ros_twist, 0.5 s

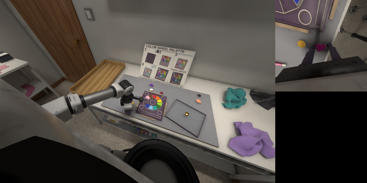R 503 241 794, 0 0 -100, -83 -55 0, 47. Base. Camera 239 36 1361, 59 30 -75, 46 -89 0

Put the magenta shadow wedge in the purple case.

twist: {linear: {x: 0.000, y: 0.000, z: 0.006}, angular: {x: 0.00, y: 0.00, z: 0.00}}
gripper: {position: 0.026}
cmd_vel: {linear: {x: 0.000, y: 0.000}, angular: {z: 0.000}}
